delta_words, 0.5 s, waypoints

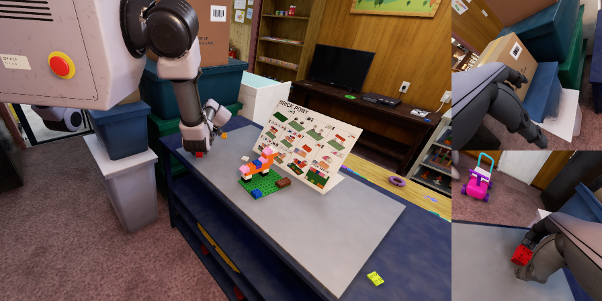R -98 607 932, 0 100 0, -100 0 -5, 41, tips 15 18 124, 23 74 126, 5 75 125, -11 41 66, -27 37 59. L -575 290 1003, 0 100 0, -8 0 -100, 96, tips 15 12 123, 26 -105 124, 5 -106 125, -16 -106 122, -40 -102 103. Base. Camera 642, 3 53 84, 100 -5 0

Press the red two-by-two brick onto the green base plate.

R right 0 tipaway 0 close 17t500507500i498489500m500490500r500500500l500500500 L right 0 B500500500
